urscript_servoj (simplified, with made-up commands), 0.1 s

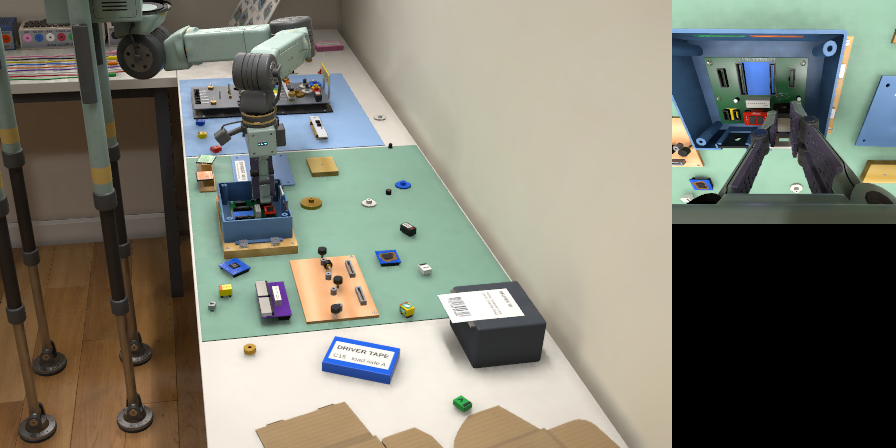R joints 19 99 84 95 83 96 65, 442 -489 843, 5 -1 -100, 0 100 -1, 14. Torso joints 569. Base. Camera 283 -1962 1578, 18 86 -48, 98 -19 2
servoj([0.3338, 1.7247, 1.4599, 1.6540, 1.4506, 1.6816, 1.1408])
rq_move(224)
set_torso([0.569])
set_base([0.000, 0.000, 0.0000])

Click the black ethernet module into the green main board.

servoj([0.3347, 1.7027, 1.4847, 1.6561, 1.4660, 1.6635, 1.1435])
rq_move(241)
set_torso([0.568])
set_base([0.000, 0.000, -0.0001])
